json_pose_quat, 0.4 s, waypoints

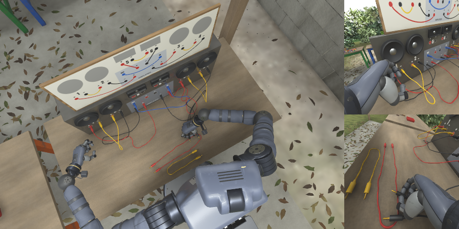R 348 -94 3, -35 4 -93, 33 94 -9, 0, tips 18 36 105, 19 56 108, 6 44 65, -10 41 58, -21 39 53. L 507 418 205, 15 -57 -81, -93 19 -31, 12, tips 17 -28 106, 17 -66 108, 7 -44 74, -10 -40 66, -21 -39 60. Base. Camera 171 118 1355, 25 -13 -96, -47 -88 0
{"right": {"position": [0.348, -0.094, 0.003], "rotation": [0.181, -0.174, -0.968, 0.014], "gripper": 0.000, "thumb": [0.018, 0.036, 0.105], "index": [0.019, 0.056, 0.108], "middle": [0.006, 0.044, 0.065], "ring": [-0.010, 0.041, 0.058], "little": [-0.021, 0.039, 0.053]}, "left": {"position": [0.507, 0.418, 0.205], "rotation": [0.115, 0.565, -0.764, 0.288], "gripper": 0.012, "thumb": [0.017, -0.028, 0.106], "index": [0.017, -0.066, 0.108], "middle": [0.007, -0.044, 0.074], "ring": [-0.010, -0.040, 0.066], "little": [-0.021, -0.039, 0.060]}, "base": [0.000, 0.000, 0.000]}

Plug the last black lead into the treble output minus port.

{"right": {"position": [0.355, -0.094, 0.036], "rotation": [0.200, -0.307, -0.930, 0.023], "gripper": 0.001, "thumb": [0.021, 0.059, 0.089], "index": [0.024, 0.034, 0.090], "middle": [0.006, 0.044, 0.063], "ring": [-0.010, 0.041, 0.057], "little": [-0.021, 0.040, 0.052]}, "left": {"rotation": [0.114, 0.567, -0.764, 0.287], "gripper": 0.011, "thumb": [0.017, -0.028, 0.107], "little": [-0.021, -0.039, 0.059]}}
